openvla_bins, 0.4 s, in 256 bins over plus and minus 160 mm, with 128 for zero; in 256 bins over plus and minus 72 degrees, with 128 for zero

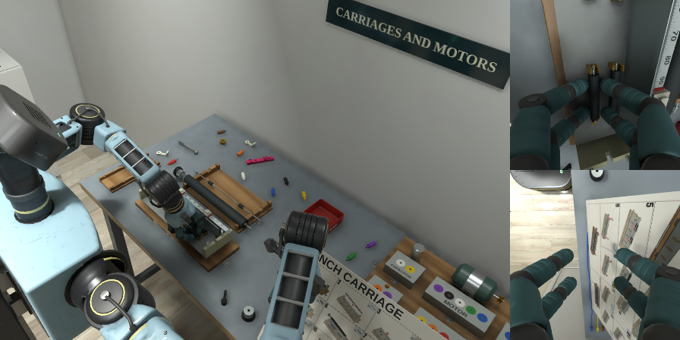R 83 274 901, -3 75 66, 71 -45 54, 44, tips 18 -30 131, 19 30 131, -19 30 131, -19 -30 131. L -189 174 1273, 21 59 78, 70 -65 30, 12, tips 19 13 131, 19 -15 130, -19 -14 131, -19 14 132. Base. Camera 1039, 3 -75 -66

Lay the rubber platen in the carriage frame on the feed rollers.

128 128 128 128 128 128 103 128 128 128 128 128 128 128 128 128 128 128 128 133 92 117 127 127 129 32 128 129 128 128 130 128 128 128 128 128 128 128 128 128 128
